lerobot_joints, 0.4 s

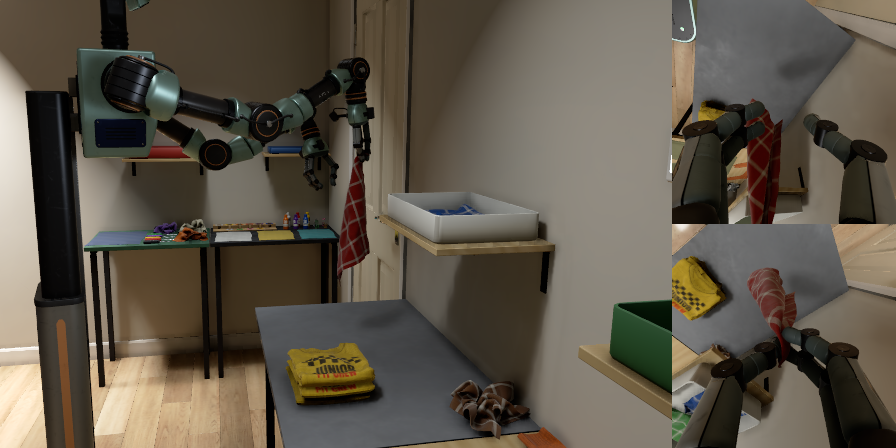R joints 69 -13 51 -5 -112 -41, 694 -105 1301, 15 3 -99, 63 77 12, 0, tips 0 -6 146, 12 6 146, -12 4 147. L joints 49 -7 71 11 -106 -158, 669 117 1201, 20 -28 -94, 96 24 13, 40, tips 0 29 145, 12 -28 147, -12 -27 147. Torso joints 929. Base. Camera -29 -1640 1413, 38 91 -18, 92 -39 1
{"right_j1.pos": 69.5, "right_j2.pos": -13.3, "right_j3.pos": 51.3, "right_j4.pos": -4.9, "right_j5.pos": -112.3, "right_j6.pos": -40.5, "right_grip.pos": 0, "right_thumb_x.pos": 0.0, "right_thumb_y.pos": -5.6, "right_thumb_z.pos": 145.6, "right_index_x.pos": 11.5, "right_index_y.pos": 6.3, "right_index_z.pos": 146.0, "right_middle_x.pos": -11.5, "right_middle_y.pos": 3.9, "right_middle_z.pos": 147.2, "left_j1.pos": 49.0, "left_j2.pos": -7.1, "left_j3.pos": 70.7, "left_j4.pos": 11.0, "left_j5.pos": -106.4, "left_j6.pos": -158.1, "left_grip.pos": 31, "left_thumb_x.pos": 0.0, "left_thumb_y.pos": 29.1, "left_thumb_z.pos": 145.4, "left_index_x.pos": 11.5, "left_index_y.pos": -27.6, "left_index_z.pos": 147.0, "left_middle_x.pos": -11.5, "left_middle_y.pos": -27.4, "left_middle_z.pos": 146.8, "t1.pos": 929.5, "forward.pos": 0.0, "left.pos": 0.0, "turn_left.pos": 0.0}

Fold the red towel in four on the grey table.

{"right_j1.pos": 69.3, "right_j2.pos": -13.9, "right_j3.pos": 51.5, "right_j4.pos": -5.1, "right_j5.pos": -112.1, "right_j6.pos": -53.5, "right_grip.pos": 0, "right_thumb_x.pos": 0.0, "right_thumb_y.pos": 19.5, "right_thumb_z.pos": 130.3, "right_index_x.pos": 11.5, "right_index_y.pos": -11.5, "right_index_z.pos": 137.0, "right_middle_x.pos": -11.5, "right_middle_y.pos": -17.6, "right_middle_z.pos": 135.5, "left_j1.pos": 44.9, "left_j2.pos": -5.5, "left_j3.pos": 71.5, "left_j4.pos": 17.0, "left_j5.pos": -101.3, "left_j6.pos": -155.7, "left_grip.pos": 32, "left_thumb_x.pos": 0.0, "left_thumb_y.pos": 29.5, "left_thumb_z.pos": 145.5, "left_index_x.pos": 11.5, "left_index_y.pos": -27.6, "left_index_z.pos": 147.2, "left_middle_x.pos": -11.5, "left_middle_y.pos": -27.8, "left_middle_z.pos": 146.9, "t1.pos": 929.5, "forward.pos": 0.1, "left.pos": 0.0, "turn_left.pos": 0.0}
